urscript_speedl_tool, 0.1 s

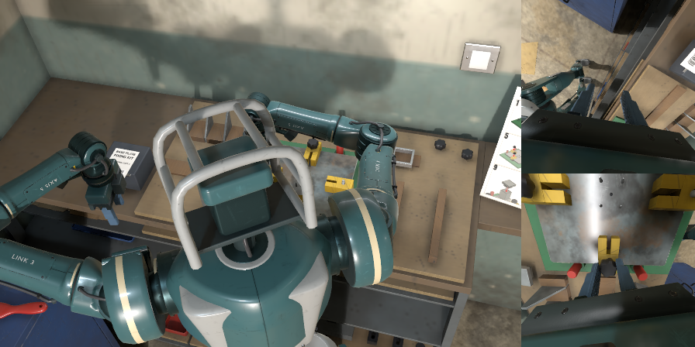R -99 1179 1046, 0 100 0, -4 0 -100, 28. L -435 1059 825, 0 100 0, 5 0 100, 48. Base. Camera 1280, -7 76 65, 100 9 0

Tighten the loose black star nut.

speedl(in_tool([0.000, 0.000, 0.000, 0.00, 0.00, 0.05]), a=5) # right
rq_move(211) # right
speedl(in_tool([0.000, 0.000, 0.000, 0.00, 0.00, 0.00]), a=5) # left
rq_move(144) # left
set_base([0.000, 0.000, 0.00])
